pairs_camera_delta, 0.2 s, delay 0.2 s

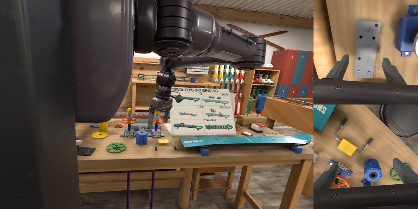R 7 87 725, -16 95 27, -61 12 -78, 110. L -567 80 919, -6 97 24, 4 24 -97, 68. Base. Camera 385, 6 -97 -24

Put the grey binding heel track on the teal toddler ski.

R: position x=+0 y=+0 z=+0 | L: position x=-1 y=+17 z=+4 grip=+1 | base forward=+0 left=+0 turn_left=+0.0
